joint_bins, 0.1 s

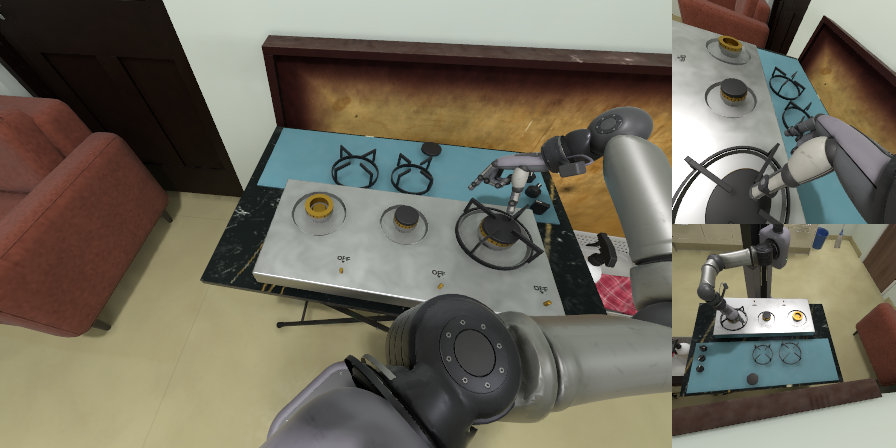R joints 100 133 97 93 -66 -88 -26, 175 -530 874, -9 33 -94, 99 -8 -13, 53, tips 13 -6 105, 12 85 105, 5 36 60, -8 34 53. Torso joints 633. Base. Head -40 55. Camera 104 -49 1295, 44 -37 -82, -64 -77 0

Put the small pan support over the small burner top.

124 115 128 122 124 133 133 169 128 128 128 128 128 128 128 128 128 128 128 128 128 128 128 128 128 128
